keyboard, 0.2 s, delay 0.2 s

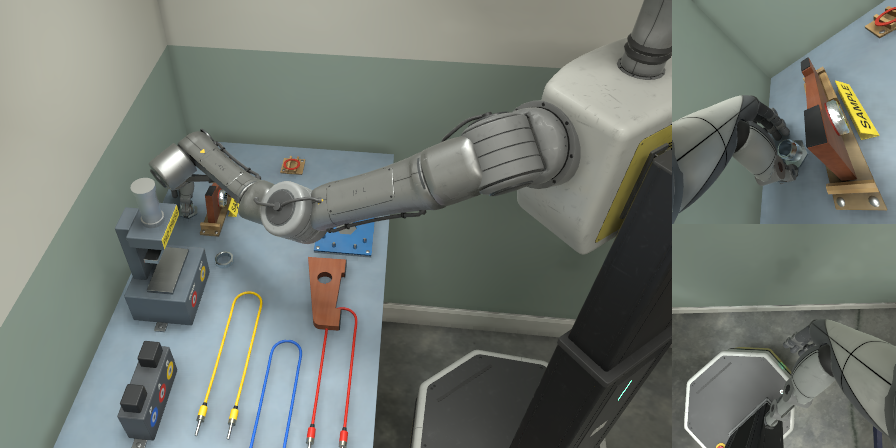R 721 1271 1020, -57 69 -44, 41 70 58, 104, tips 9 -10 133, 25 112 135, 6 113 135, -11 113 131. L -371 1051 1089, -7 100 -1, 21 0 -98, 49, tips 13 -18 134, 25 -83 136, 7 -84 135, -11 -85 131. Base. Camera 1904, 0 72 69, 100 0 0

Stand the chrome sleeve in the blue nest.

L> d1 f1 w1 x13 thumb 0 -1 0 index 0 3 0 middle 0 3 0 ring 0 3 0
